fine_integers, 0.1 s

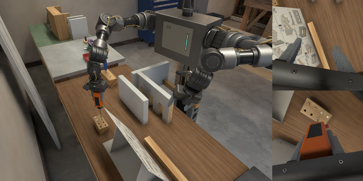R 636 -142 225, 1 0 -100, 56 -83 0, 42. L 470 295 343, 0 -38 -93, -68 68 -28, 72. Base. Camera 1077 674 937, -54 -60 -59, -74 68 -1
63615,-14191,22473,30049,9130,118,4180,46977,29462,34335,10846,-27480,5368,7181,0,0,0

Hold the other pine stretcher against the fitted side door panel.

63635,-14178,22755,30054,9132,103,3185,47013,29437,34331,10846,-27480,5365,7181,3,0,0
